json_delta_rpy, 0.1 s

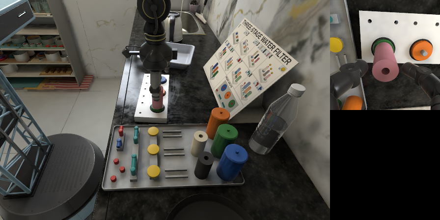R 655 -98 127, 3 4 -100, 15 99 5, 55, tips 0 -40 176, 30 115 165, 0 38 178, -30 115 165. Base. Camera 618 -618 516, 9 72 -69, 99 -10 3

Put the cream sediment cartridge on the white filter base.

{"arm": {"position": {"x": 0.1, "y": 0.0, "z": 8.4}, "grip": 0.35, "index": {"index_x": 0.0, "index_y": 1.2, "index_z": -0.4}}}
